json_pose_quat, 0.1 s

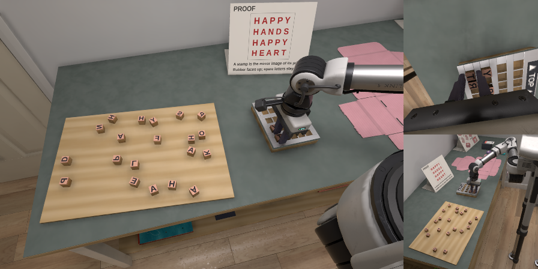R 560 -105 51, -1 0 -100, 100 0 -1, 26. Base. Camera 244 208 612, 55 -13 -83, -24 -97 0
{"arm": {"position": [0.560, -0.105, 0.051], "rotation": [0.002, -0.708, -0.706, 0.005], "gripper": 0.026}, "base": [0.000, 0.000, 0.000]}

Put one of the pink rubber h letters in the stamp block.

{"arm": {"position": [0.567, -0.088, 0.072], "rotation": [0.002, -0.702, -0.712, 0.005], "gripper": 0.031}}
